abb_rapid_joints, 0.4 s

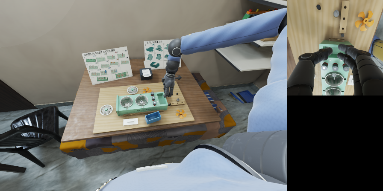R joints 109 57 -127 121 -67 -1 -19, 617 -365 945, 0 0 -100, -98 18 0, 15, tips 0 -19 177, 15 18 178, -15 18 178. Torso joints 777. Base. Head -18 50. Camera 130 -30 1588, 61 -19 -77, -30 -95 0
MoveAbsJ [109.5,56.7,-126.7,121.1,-67.3,-1.4,-19.0], vmax, fine, tool0;
g_MoveTo 14.7;
Set_thumb [0.0,-19.2,176.5];
Set_index [15.2,17.9,177.8];
Set_middle [-15.2,17.9,178.1];
Set_torso [776.6];
Set_base [0.0,0.0,0.0];
Set_head [-17.6,49.7];

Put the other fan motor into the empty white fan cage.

MoveAbsJ [109.4,65.2,-127.9,118.3,-68.8,-2.8,-29.8], vmax, fine, tool0;
g_MoveTo 14.5;
Set_thumb [0.0,-18.7,176.4];
Set_index [15.2,18.1,177.7];
Set_middle [-15.2,18.0,178.0];
Set_base [0.0,0.1,0.0];
Set_head [-17.7,49.7];
